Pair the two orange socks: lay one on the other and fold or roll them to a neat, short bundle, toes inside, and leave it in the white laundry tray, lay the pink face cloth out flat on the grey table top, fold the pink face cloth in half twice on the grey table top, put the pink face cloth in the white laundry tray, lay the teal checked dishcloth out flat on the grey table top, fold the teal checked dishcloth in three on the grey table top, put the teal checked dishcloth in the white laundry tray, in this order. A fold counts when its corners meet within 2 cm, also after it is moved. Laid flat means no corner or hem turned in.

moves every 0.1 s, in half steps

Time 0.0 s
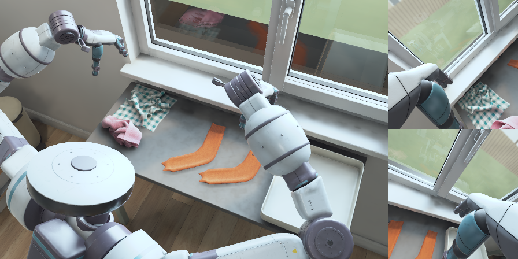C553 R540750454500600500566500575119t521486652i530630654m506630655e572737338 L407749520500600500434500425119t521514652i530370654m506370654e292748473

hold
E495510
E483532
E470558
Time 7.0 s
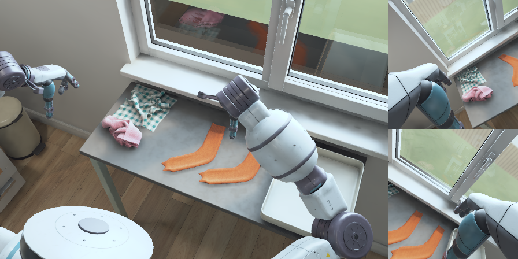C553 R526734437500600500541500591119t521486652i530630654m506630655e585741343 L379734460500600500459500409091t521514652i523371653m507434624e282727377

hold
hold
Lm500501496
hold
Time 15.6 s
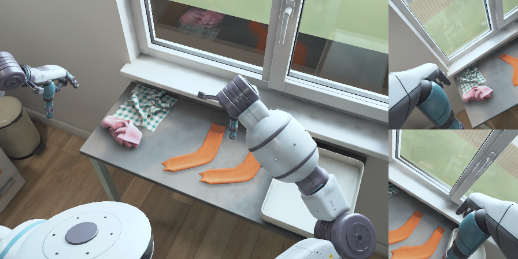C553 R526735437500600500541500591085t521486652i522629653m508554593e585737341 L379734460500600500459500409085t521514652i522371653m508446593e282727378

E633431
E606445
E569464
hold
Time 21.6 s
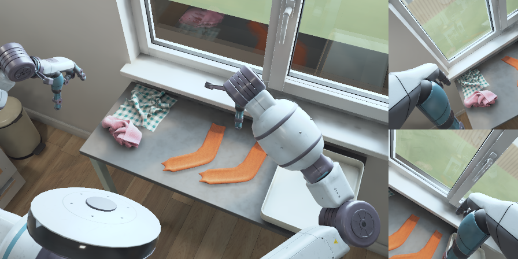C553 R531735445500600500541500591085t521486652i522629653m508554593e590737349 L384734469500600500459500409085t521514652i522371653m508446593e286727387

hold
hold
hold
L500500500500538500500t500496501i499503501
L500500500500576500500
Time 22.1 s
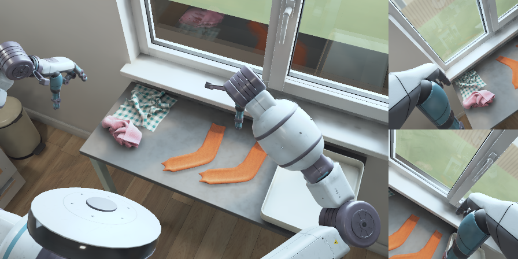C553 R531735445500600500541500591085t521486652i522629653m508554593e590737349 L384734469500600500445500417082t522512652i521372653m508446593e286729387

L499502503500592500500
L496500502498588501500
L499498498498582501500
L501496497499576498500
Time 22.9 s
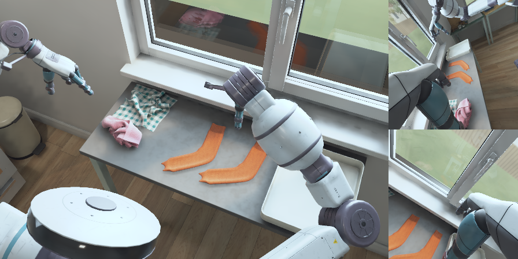C553 R531735446500600500541500591085t521486652i522629653m508554593e590737349 L383734469500600500401500513080t522510653i521374654m508446593e292701388

L502500499498582501500
L502500499498590501500
L501500502498590501500
L501502502498560501500
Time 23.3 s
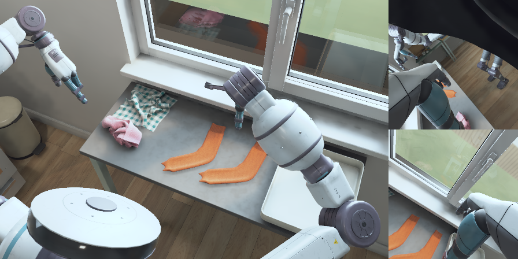C553 R531735445500600500541500591085t521486652i522629653m508554593e590737349 L384734469501600500426500567080t521510653i521374654m508446593e304689399

hold
hold
hold
hold
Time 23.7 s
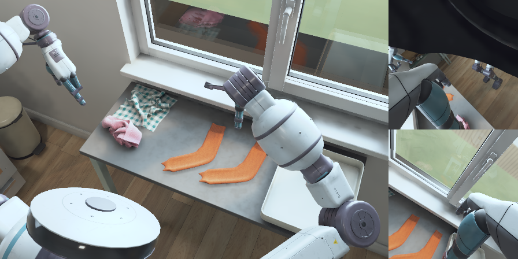C553 R531734445500600500541500591085t521486652i522629653m508554593e590737349 L383734469500600500428500570080t521510653i521374654m508446593e306687401

L503500501500500500500
L501500502
L498500501
L494502501500498500500
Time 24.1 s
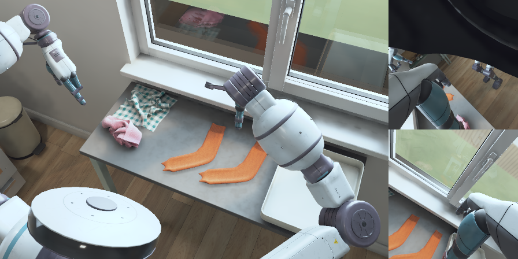C553 R531735445500600500541500591085t521486652i522629653m508554593e590737349 L384734469500600500428500570080t521510653i521374654m508446593e306687401

L491502500501496502500
L487504500501494502500e491502491
L483506501501492502500e490500487
L478510501501490502500e487504486
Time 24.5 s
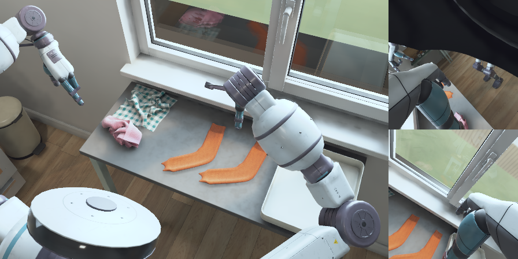C553 R531735445500600500541500591085t521486652i522629653m508554593e590737349 L381735470499600501425499566080t521510653i521374654m508446593e305688399

L476510500501490502500
L473512499499488503500
L471514500499488503500e483514486
L470518501499486503500e478518481
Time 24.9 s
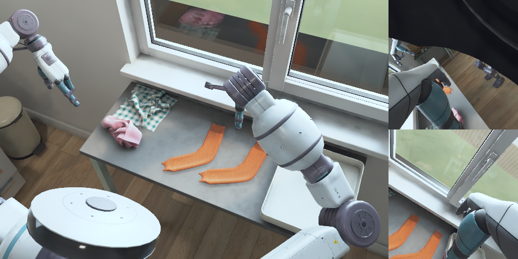C553 R531735445500600500541500591085t521486652i522629653m508554593e590737349 L375738469497600500420498560080t521510653i521374654m508446593e301690397

L470518501501484502500e477518479
L467520500501482502500e475524478
L467524500499482503500e475528478
L467528500499482503500e476532480
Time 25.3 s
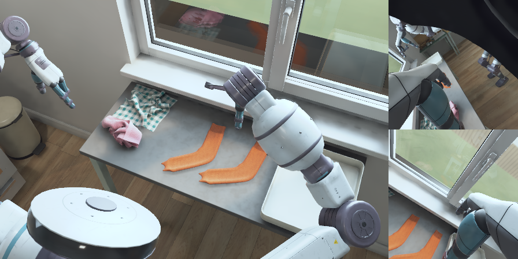C553 R531735445500600500541500591085t521486652i522629653m508554593e590737349 L368742469496600499413497549080t521510653i521374654m508446593e296695392

L469532499499482503500e476534480
L473532499499482503500e476538480
L475534498499480503500e476542482
L478538501498480501500e479540483
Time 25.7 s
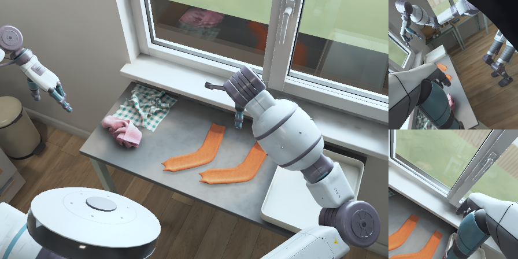C553 R531735445500600500541500591085t521486652i522629653m508554593e590737349 L363749469495600498407496537080t521510653i521374654m508446593e291703388

L483542501497480499500e481546487
L487544501496482500500e483546488
L494546501496482502500e485552491
L499546503498482501500e486556493
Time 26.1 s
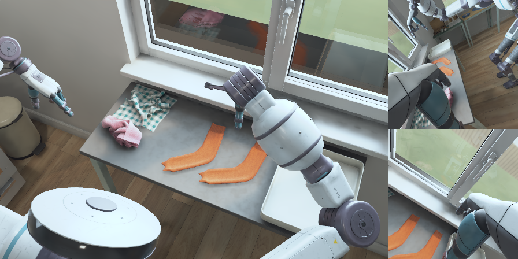C553 R531735445500600500541500591085t521486652i522629653m508554593e590738350 L360758469495600495403496524080t521510653i521374654m508446593e288712386

L508548503497482499500e490554498
L513548505497484497500e494556501
L520550506495484498500e499556507
L530546508497486499500e500558509
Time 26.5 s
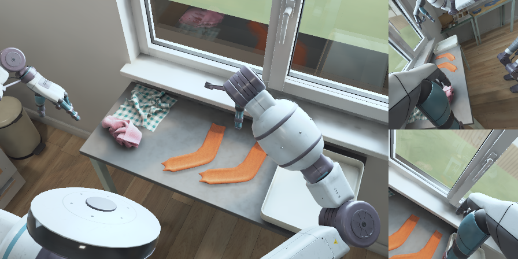C553 R531735445500600500541500591085t521486652i522629653m508554593e590737349 L364768470497600491401498513080t521510653i521374654m508446593e286724386

L536548508497486499500
Re500498500 L544542509497488499500e507552516
L550542508497488497500e510548517
L562538511498488496500e515548524
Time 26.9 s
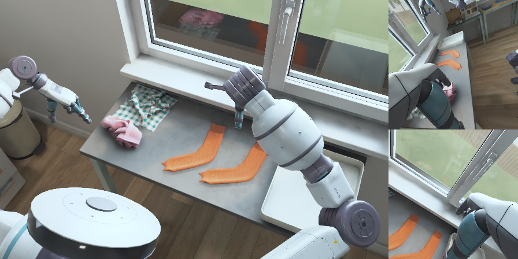C553 R531735445500600500541500591085t521486652i522629653m508554593e590737350 L373777472499599489400500504080t521510653i521374654m508446593e288735389

L570540510497490499500e520550528
L567528511499492498500e522542529
L572526509499494498500e526540534
L576522507501494497500e529536535
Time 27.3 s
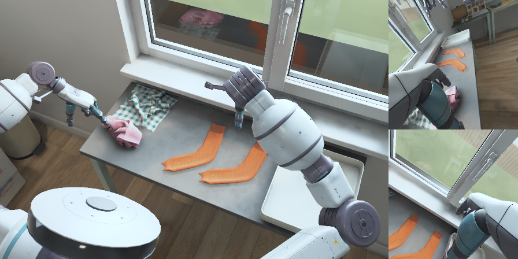C553 R531735445500600500541500591085t521486652i522629653m508554593e590737349 L387783474500599487400500498080t521510653i521374654m508446593e293745396

L578518506501494497500e529530535
L579514506502494499500e533526538
L582510507502496499500e533522538
L583504504504498498500e535516539
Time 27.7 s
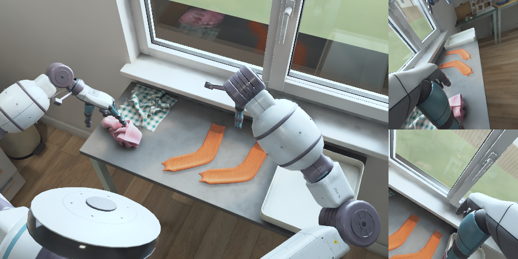C553 R531735445500600500541500591085t521486652i522629653m508554593e590737349 L403786475501599488400500495080t521510653i521374654m508446593e300751404

L582502502504498498500e534512537
L580498501e534508537
L579496499504498498500e537508538
L576494498504498500500e536504536
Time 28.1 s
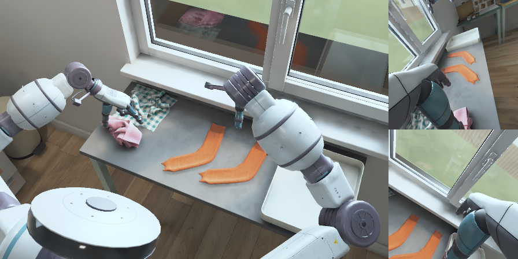C553 R531735445500600500541500591085t521486652i522629653m508554593e590737349 L420785475501599490400501494080t521510653i521374654m508446593e307753412

L573492495504498500500e535498534
L570490495504500500500e535494534
L566488494506500499500e531494530
L563488493e530494528
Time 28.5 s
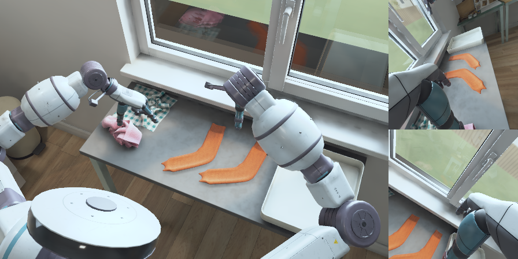C553 R531735445500600500541500591085t521486652i522629653m508554593e590737349 L434783475500600493400500493080t521510653i521374654m508446593e315752419

L558488493504500500500e529492526
L554490493504500500500e529488526
L548488494506500499500e525490522
L543490494e522490519
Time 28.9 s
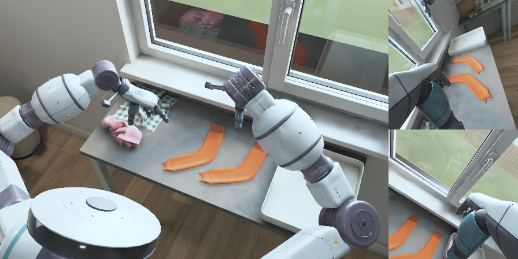C553 R531735445500600500541500591085t521486652i522629653m508554593e590737349 L445781474500600497400500494080t521510653i521374654m508446593e321751425

L537488494504500498500e521490517
L532492494504500500500e517490514
L528492494e517492512
L524494496e514492511
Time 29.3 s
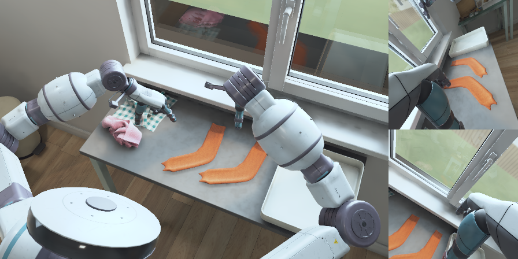C553 R531735445500600500541500591085t521486652i522629653m508554593e590737349 L451780472500600499400500493080t521510653i521374654m508446593e325749428

L518494496502500499500e510494508
L514496496e507496506
L508496499e503496503
L504498500
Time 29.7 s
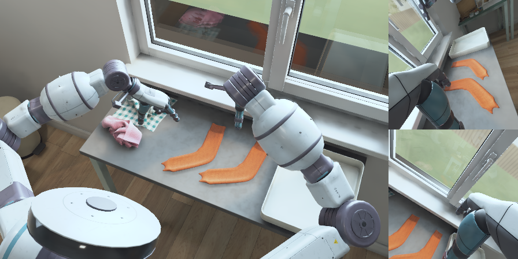C553 R531735445500600500541500591085t521486652i522629653m508554593e590737349 L454779472500600500400500493080t521510653i521374654m508446593e327747429

hold
hold
hold
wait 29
R491524495500494500500t500503501i499490502e511492482 L527506501500504500500t500496500i500507501
